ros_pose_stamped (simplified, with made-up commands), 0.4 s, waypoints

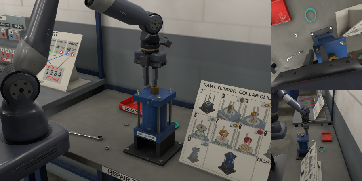R 447 -238 246, 0 0 -100, 0 -100 0, 24. Base. Camera -528 -850 665, 77 53 -36, 57 -82 -2
pose: {position: {x: 0.4472, y: -0.2380, z: 0.2462}, orientation: {x: -1.000, y: 0.001, z: -0.002, w: 0.001}}
gripper: {position: 0.0245}
base: {forward: 0.0000, left: 0.0000, turn_left: 0.000}

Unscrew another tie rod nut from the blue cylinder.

pose: {position: {x: 0.4479, y: -0.2381, z: 0.2438}, orientation: {x: -1.000, y: 0.001, z: -0.002, w: 0.001}}
gripper: {position: 0.0085}
base: {forward: 0.0000, left: 0.0001, turn_left: 0.000}
